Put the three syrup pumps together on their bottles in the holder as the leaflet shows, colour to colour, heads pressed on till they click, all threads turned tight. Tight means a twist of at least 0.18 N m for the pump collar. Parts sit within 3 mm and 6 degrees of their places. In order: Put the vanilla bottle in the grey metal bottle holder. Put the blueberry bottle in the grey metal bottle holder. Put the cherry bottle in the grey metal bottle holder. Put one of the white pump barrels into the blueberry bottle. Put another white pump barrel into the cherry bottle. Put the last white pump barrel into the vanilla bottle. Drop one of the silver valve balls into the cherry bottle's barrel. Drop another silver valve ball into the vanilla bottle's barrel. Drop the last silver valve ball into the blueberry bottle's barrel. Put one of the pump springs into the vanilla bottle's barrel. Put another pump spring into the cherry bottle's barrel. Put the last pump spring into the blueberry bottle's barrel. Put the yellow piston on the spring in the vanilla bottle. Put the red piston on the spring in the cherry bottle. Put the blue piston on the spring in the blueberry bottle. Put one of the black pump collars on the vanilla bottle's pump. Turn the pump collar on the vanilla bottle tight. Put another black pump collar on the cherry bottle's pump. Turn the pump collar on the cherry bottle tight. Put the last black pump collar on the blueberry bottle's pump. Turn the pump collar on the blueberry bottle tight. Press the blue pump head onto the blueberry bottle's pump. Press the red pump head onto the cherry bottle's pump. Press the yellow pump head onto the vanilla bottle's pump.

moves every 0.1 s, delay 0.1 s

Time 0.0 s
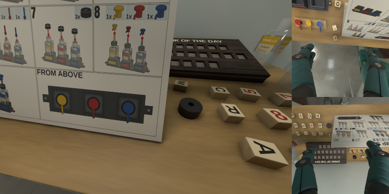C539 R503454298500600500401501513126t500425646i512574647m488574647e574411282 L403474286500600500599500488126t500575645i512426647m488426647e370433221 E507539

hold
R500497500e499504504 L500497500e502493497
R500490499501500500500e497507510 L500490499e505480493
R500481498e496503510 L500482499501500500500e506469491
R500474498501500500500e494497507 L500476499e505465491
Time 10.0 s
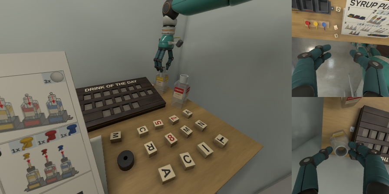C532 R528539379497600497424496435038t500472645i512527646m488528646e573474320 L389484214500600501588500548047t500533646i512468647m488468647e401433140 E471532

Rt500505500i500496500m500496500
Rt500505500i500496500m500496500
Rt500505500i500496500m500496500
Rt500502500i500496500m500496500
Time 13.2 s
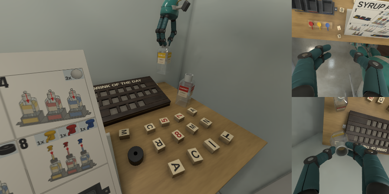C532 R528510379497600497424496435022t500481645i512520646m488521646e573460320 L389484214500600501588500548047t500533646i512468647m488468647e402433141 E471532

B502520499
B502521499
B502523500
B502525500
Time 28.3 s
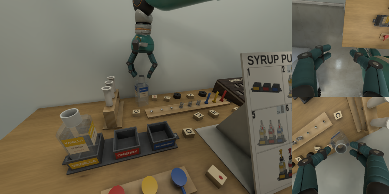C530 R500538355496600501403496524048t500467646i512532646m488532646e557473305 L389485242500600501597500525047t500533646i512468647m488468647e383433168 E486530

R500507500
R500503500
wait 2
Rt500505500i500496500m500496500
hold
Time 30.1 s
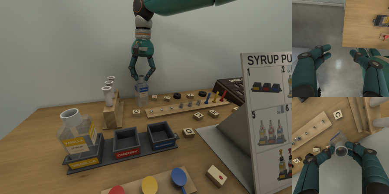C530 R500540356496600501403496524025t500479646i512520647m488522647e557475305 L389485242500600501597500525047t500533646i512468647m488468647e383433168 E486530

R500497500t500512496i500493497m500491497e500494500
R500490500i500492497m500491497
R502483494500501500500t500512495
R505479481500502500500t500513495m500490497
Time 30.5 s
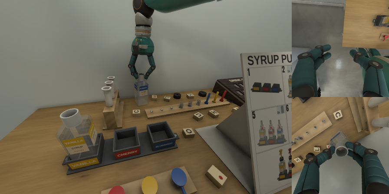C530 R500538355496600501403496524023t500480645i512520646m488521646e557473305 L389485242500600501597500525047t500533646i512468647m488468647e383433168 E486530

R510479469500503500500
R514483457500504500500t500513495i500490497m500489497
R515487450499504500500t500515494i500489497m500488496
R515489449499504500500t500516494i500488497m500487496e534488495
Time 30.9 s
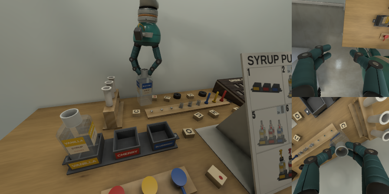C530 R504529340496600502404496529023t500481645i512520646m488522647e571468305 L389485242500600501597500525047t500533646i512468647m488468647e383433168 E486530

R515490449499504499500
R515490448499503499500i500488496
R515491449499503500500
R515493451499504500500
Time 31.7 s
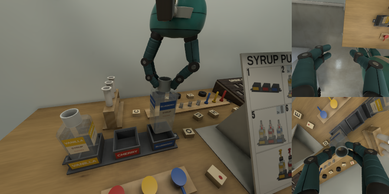C530 R515526302496600502408496538023t500481645i512520646m488521646e592462300 L389485242500600501597500525047t500533646i512468647m488468647e383433168 E486530

hold
hold
hold
R500507500500502500500
R501514499501504500500
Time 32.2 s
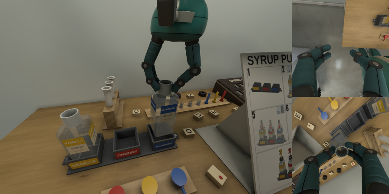C530 R515526301496600502408496538023t500481645i512520646m488521646e592462300 L389485242500600501597500525047t500533646i512468647m488468647e383433168 E486530

R501520499
R500523500
R500520500
R500513500
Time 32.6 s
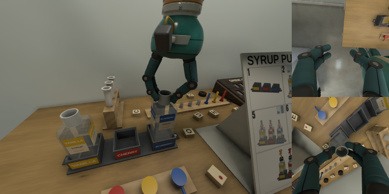C530 R516535301497600503409496541023t500481645i512520646m488521646e592467301 L389485242500600501597500525047t500533646i512468647m488468647e383433168 E486530

R500507500
hold
hold
R500500500
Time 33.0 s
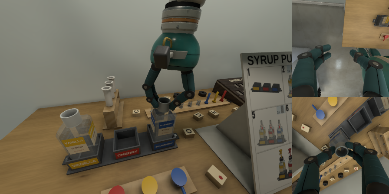C530 R516539301497600503409496541023t500481645i512520646m488521646e591469301 L389485242500600501597500525047t500533646i512468647m488468647e383433168 E486530

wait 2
Rt500508497i500494498m500493498
Rt500499500i500499500m500499500
Rt500498500i500501500m500502500
Rt500498500i500503500m500503500
Rt500497500i500504500m500504500
Rt500491500i500508500m500508500
Rt500489500i500510500m500509500
Ri500508500m500506500
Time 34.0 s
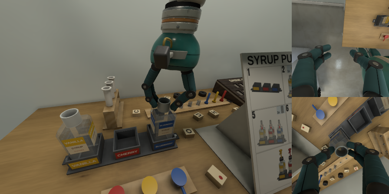C530 R516539301497600503409496541033t500476646i512524647m488526647e591469301 L389485242500600501597500525047t500533646i512468647m488468647e383433168 E486530

hold
hold
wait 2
R500496500
R500489500
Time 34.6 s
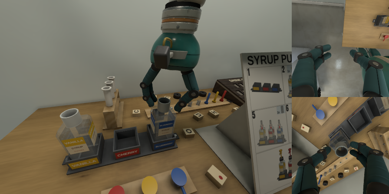C530 R516539301497600503409496541048t500467645i512532647m488532647e591469301 L389485242500600501597500525047t500533646i512468647m488468647e383433168 E486530

R500478500
R500468500
R500460500
R500455499
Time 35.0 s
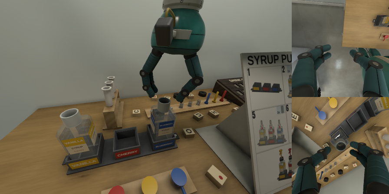C530 R516529301496600503409495541048t500467645i512532647m488532647e592464300 L389485242500600501597500525047t500533646i512468647m488468647e383433168 E486530

R500453499e500473496
R500455500e500475496
R500462500e499480496
R500472500
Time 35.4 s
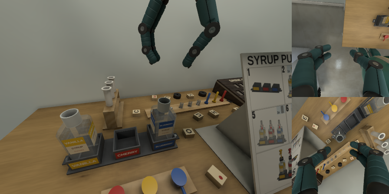C530 R516509301496600503409495541048t500467645i512532647m488532647e592453299 L389485242500600501597500525047t500533646i512468647m488468647e383433168 E486530

R500481500
R501492500
hold
hold
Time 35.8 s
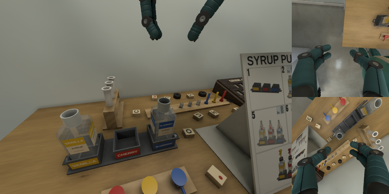C530 R516501301496600503409496541048t500467645i512532647m488532647e592449298 L389485242500600501597500525047t500533646i512468647m488468647e383433168 E486530

R499500500
hold
hold
B500499500
B500497500
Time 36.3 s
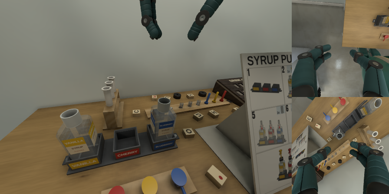C530 R516500301496600503409496541048t500467645i512532647m488532647e592449298 L389485242500600501597500525047t500533646i512468647m488468647e383433168 E486530

B499494500
B498491500
B498489500
B498486500
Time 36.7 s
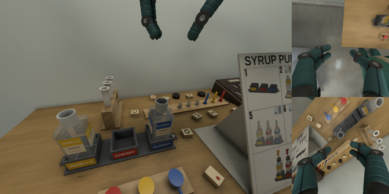C530 R516500301497600503409496541048t500467645i512532647m488532647e592449298 L389485242500600501597500525047t500533646i512468647m488468647e383433168 E486530

B497483499
B496480499
B496477500
B496475500
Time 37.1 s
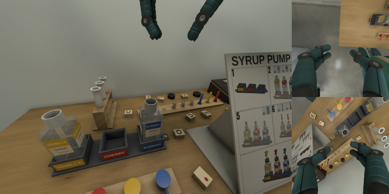C530 R516500301497600503409496541048t500467645i512532647m488532647e592449298 L389485242500600501597500525047t500533646i512468647m488468647e383433168 E486530

B495473499
B495471499
B495470500
B494468500
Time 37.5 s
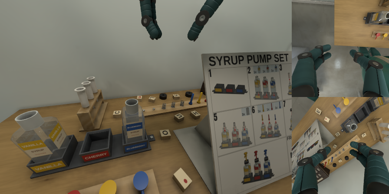C530 R516500301497600503409496541048t500467645i512532647m488532647e592449298 L389485242500600501597500525047t500533646i512468647m488468647e383433168 E486530

B494466499
B494464499
B494463499
B493463499
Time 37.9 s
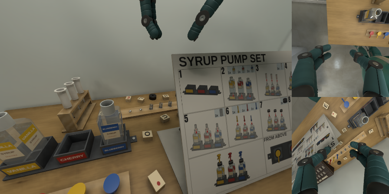C530 R516500301497600503409496541048t500467645i512532647m488532647e592449298 L389485242500600501597500525047t500533646i512468647m488468647e383433168 E486530

B493462499
B493461500
B494461500
B494462499
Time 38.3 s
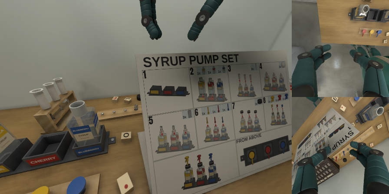C530 R516500301496600503409496541048t500467645i512532647m488532647e592449298 L389485242500600501597500525047t500533646i512468647m488468647e383433168 E486530

B493462499
B493462499
B493462499
B494463499
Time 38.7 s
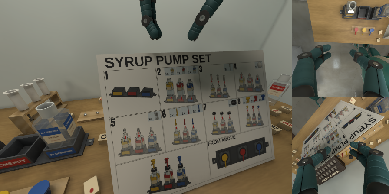C530 R516500301496600503409496541048t500467645i512532647m488532647e592449298 L389485242500600501597500525047t500533646i512468647m488468647e383433168 E486530

B494465500
B494466500
B494467499
B495469499
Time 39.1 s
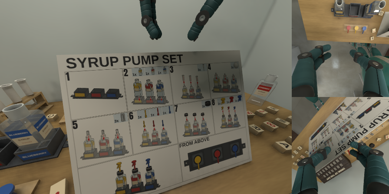C530 R516501301496600503409496541048t500467645i512532647m488532647e592449298 L389485242500600500597500525047t500533646i512468647m488468647e383433168 E486530

B495471500
B495473500
B496476499
B496478499
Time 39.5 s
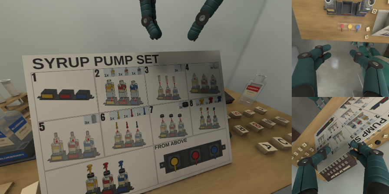C530 R516500301496600503409496541048t500467645i512532647m488532647e592449298 L389485242500600500597500525047t500533646i512468647m488468647e383433168 E486530

B496480500
B497483500
B498486500
B498488500
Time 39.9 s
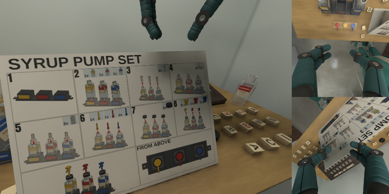C530 R516500301496600503409495541048t500467645i512532647m488532647e592449298 L389485242500600501597500525047t500533646i512468647m488468647e383433168 E486530

B498491500
B499494500
hold
hold
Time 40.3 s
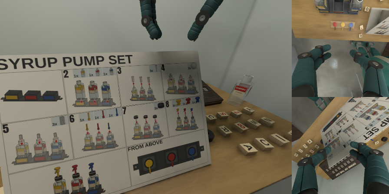C530 R516500301496600503409495541048t500467645i512532647m488532647e592449298 L389485242500600501597500525047t500533646i512468647m488468647e383433168 E486530

hold
E489499
E464498
E433497
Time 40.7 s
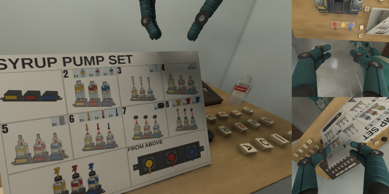C530 R515500301496600503409496540048t500467645i512532647m488532647e591449299 L389485241500600501597500526047t500533646i512468647m488468647e384433167 E485530

E408496
E400496
E412497
E442498
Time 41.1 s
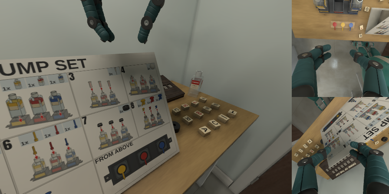C529 R489501301496600501400496508048t500467645i512532647m488532647e562450324 L390485203500600500583500556047t500533646i512468647m488468647e410434131 E466529

hold
hold
hold
hold
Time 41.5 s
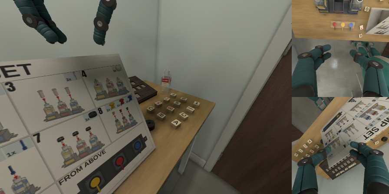C529 R475501297495600501401496488048t500467645i512532647m488532647e542450334 L397485181500600500570500572047t500533646i512468647m488468647e431434114 E454529

hold
hold
R504500507500498500500
R510500516500496500500
R517500527500494500500
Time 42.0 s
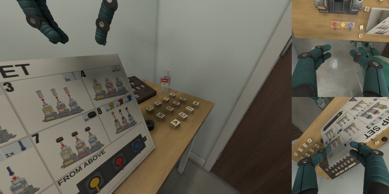C529 R476501299496600500401496485048t500467645i512532647m488532647e543450334 L398486180500600500570500572047t500533646i512468647m488468647e432434114 E454529

R522500537500492500500
R525500543500491500500
R526500545500490500500
R526501545500490500500
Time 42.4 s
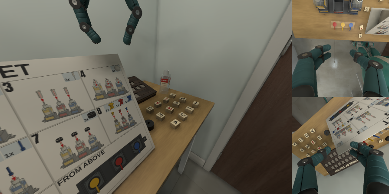C529 R486501315495600499404495473048t500467645i512532647m488532647e558452336 L398485180500600501570500572047t500533646i512468647m488468647e432434114 E454529

R527503545501490500500e534499495
R527506545501489500500e531499494
R526510545501489499500e526503495
R525513544500490499500e522503495
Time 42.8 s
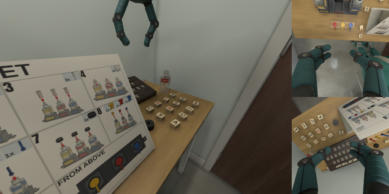C529 R498503335496600499409495458048t500467645i512532647m488532647e574452334 L398485180500600501570500572047t500533646i512468647m488468647e432434114 E454529

R525515544500490500500
R525515543501489500500
R526516543501489500500
R525516544501489500500
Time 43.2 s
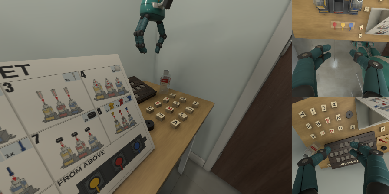C529 R510510355496600498417496444048t500467645i512532647m488532647e582454332 L398486180500600500570500572047t500533646i512468647m488468647e431434114 E454529

R526516544501490500500
R525516543501490500500
R525515544501489499500
R525516544501489499500
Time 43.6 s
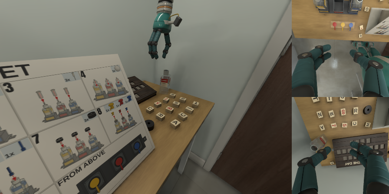C529 R521517374497600497427496432048t500467645i512532647m488532647e584457332 L398486180500600500570500572047t500533646i512468647m488468647e431434114 E454529

R525516543501490500500
R524517541501490500500e488510505
R522518537501490500500e483509507
R515519526501493500500
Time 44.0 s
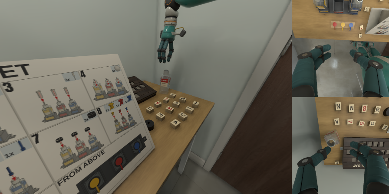C529 R533524392497600496438496422048t500467645i512532647m488532647e580462334 L398485180500600500570500572047t500533646i512468647m488468647e431434114 E454529

R507519514501496500500
R502514505
hold
R500500500
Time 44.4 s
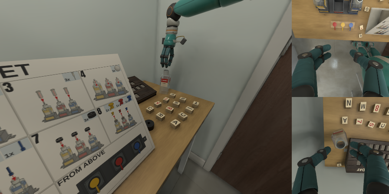C529 R536531398497600497443496418048t500467645i512532647m488532647e575466336 L398485180500600500570500572047t500533646i512468647m488468647e432434114 E454529

hold
hold
R500505500
R500511500
R499516499500499499500
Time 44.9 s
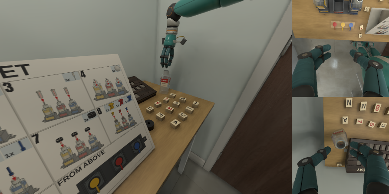C529 R536532398498600497443496418048t500467645i512532647m488532647e576467336 L398486180500600500570500572047t500533646i512468647m488468647e432434114 E454529

R499518500
R500516500500500500500
R500512500
R500507500
